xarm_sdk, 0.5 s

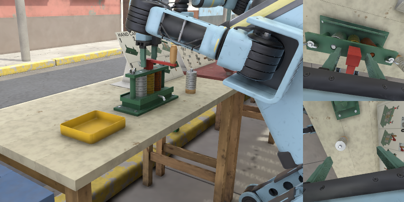R 540 -240 1045, 0 1 -100, 100 -6 -1, 110. L 548 7 972, 0 0 -100, -6 -100 0, 60. Base. Camera -100 1039 1201, 50 -81 -30, -85 -53 1
right.set_servo_cartesian([539.6, -239.6, 1045.2, -179.7, -0.3, 86.8])
right.set_gripper_position(850)
left.set_servo_cartesian([548.5, 7.2, 972.5, -180.0, 0.0, -3.4])
left.set_gripper_position(462)
base.move(0.0, 0.0, 0.0)

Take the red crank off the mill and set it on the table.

right.set_servo_cartesian([539.6, -239.6, 1045.3, -179.7, -0.3, 86.8])
left.set_servo_cartesian([548.6, 7.3, 963.0, -180.0, 0.0, -3.4])
left.set_gripper_position(153)
